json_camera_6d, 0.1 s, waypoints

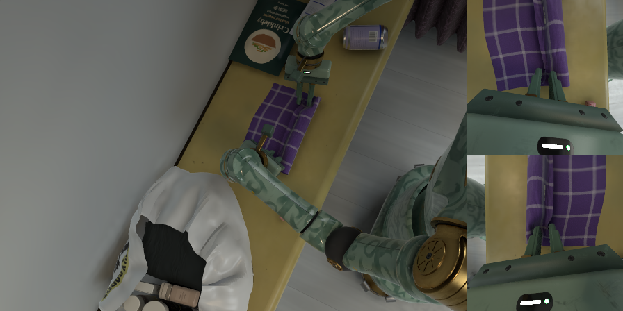R 190 -150 1294, 1 70 71, -97 -17 18, 16. L 106 5 1259, 43 -8 90, 71 64 -28, 16. Base. Camera 1890, -15 -30 -94
{"right": {"position": [0.190, -0.150, 1.294], "rotation": [-0.245, 0.692, -0.679, -0.969, -0.167, 0.180], "gripper": 0.016}, "left": {"position": [0.106, 0.005, 1.259], "rotation": [0.553, -0.762, -0.338, 0.711, 0.643, -0.284], "gripper": 0.016}, "base": [0.000, 0.000, 0.000]}

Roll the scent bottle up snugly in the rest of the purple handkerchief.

{"right": {"position": [0.190, -0.151, 1.293], "rotation": [-0.244, 0.691, -0.680, -0.970, -0.162, 0.183], "gripper": 0.016}, "left": {"position": [0.106, 0.005, 1.259], "rotation": [0.547, -0.766, -0.339, 0.717, 0.637, -0.284], "gripper": 0.016}, "base": [0.000, 0.000, -0.001]}
